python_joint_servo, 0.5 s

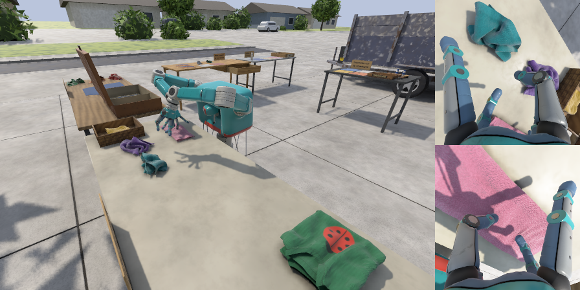R joints 109 47 -90 119 -76 73 6, 365 -93 46, -1 0 -100, -8 -100 0, 45, tips 0 -29 123, 93 0 111, 0 29 123, -95 0 109. L joints 113 57 -87 105 -95 75 74, 547 156 162, 49 0 -87, 87 0 49, 34, tips 0 24 123, 92 0 112, 0 -23 123, -92 0 112. Torso joints 299. Base. Camera 892 1174 640, -50 -72 -49, -82 58 -1
right.servo_j([1.901, 0.820, -1.568, 2.082, -1.334, 1.276, 0.097])
right.gripper.move(0.045)
right.move_thumb(0.000, -0.029, 0.123)
right.move_index(0.093, 0.000, 0.111)
right.move_middle(0.000, 0.029, 0.123)
right.move_ring(-0.095, 0.000, 0.109)
left.servo_j([1.974, 0.999, -1.515, 1.833, -1.660, 1.307, 1.290])
left.gripper.move(0.034)
left.move_thumb(0.000, 0.024, 0.123)
left.move_index(0.092, 0.000, 0.112)
left.move_middle(0.000, -0.023, 0.123)
left.move_ring(-0.092, 0.000, 0.112)
torso.move(0.299)
base.move(0.000, 0.000, 0.000)

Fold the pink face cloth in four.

right.servo_j([1.861, 0.785, -1.597, 2.093, -1.409, 1.242, 0.098])
right.move_index(0.096, 0.000, 0.109)
right.move_ring(-0.096, 0.000, 0.109)
left.servo_j([1.973, 0.998, -1.516, 1.829, -1.664, 1.306, 1.288])
left.move_index(0.096, 0.000, 0.108)
left.move_ring(-0.096, 0.000, 0.108)
